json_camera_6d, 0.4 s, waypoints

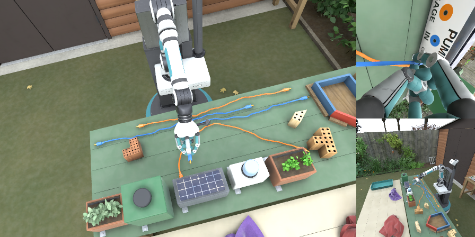R 49 148 984, 12 93 33, -59 34 -73, 28, tips 0 30 95, 9 -6 147, 16 22 108, -8 5 147, 16 4 113. Base. Camera 1028, -10 -47 -88
{"arm": {"position": [0.049, 0.148, 0.984], "rotation": [0.795, 0.108, -0.597, -0.594, 0.339, -0.730], "gripper": 0.028, "thumb": [0.000, 0.030, 0.095], "index": [0.009, -0.006, 0.147], "middle": [0.016, 0.022, 0.108], "ring": [-0.008, 0.005, 0.147], "little": [0.016, 0.004, 0.113]}, "base": [0.000, 0.000, 0.000]}

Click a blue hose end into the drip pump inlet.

{"arm": {"position": [0.063, 0.178, 0.971], "rotation": [0.841, -0.012, -0.542, -0.492, 0.400, -0.773], "gripper": 0.013, "thumb": [0.000, 0.028, 0.100], "index": [-0.002, 0.000, 0.140], "middle": [0.016, 0.022, 0.109], "ring": [0.002, -0.004, 0.140], "little": [0.019, 0.006, 0.107]}, "base": [0.000, 0.000, 0.000]}
